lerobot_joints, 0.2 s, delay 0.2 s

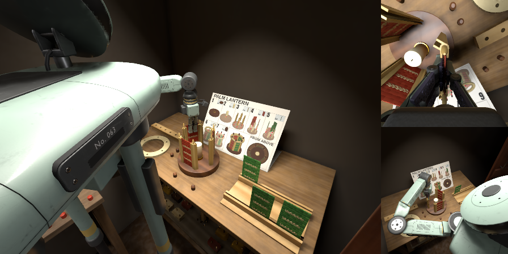R joints -40 104 75 122 70 95 -24, 582 -155 162, 0 1 -100, 87 49 0, 3. Torso joints 612. Base. Camera -148 -327 631, 83 21 -52, 20 -98 -7
{"j1.pos": -39.8, "j2.pos": 104.0, "j3.pos": 75.3, "j4.pos": 121.6, "j5.pos": 70.4, "j6.pos": 95.3, "j7.pos": -23.8, "grip.pos": 2, "t1.pos": 611.7, "forward.pos": 0.0, "left.pos": 0.0, "turn_left.pos": 0.0}

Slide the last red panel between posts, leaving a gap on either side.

{"j1.pos": -40.1, "j2.pos": 103.6, "j3.pos": 76.5, "j4.pos": 122.4, "j5.pos": 71.5, "j6.pos": 94.1, "j7.pos": -23.9, "grip.pos": 0, "t1.pos": 611.3, "forward.pos": 0.0, "left.pos": 0.0, "turn_left.pos": 0.0}
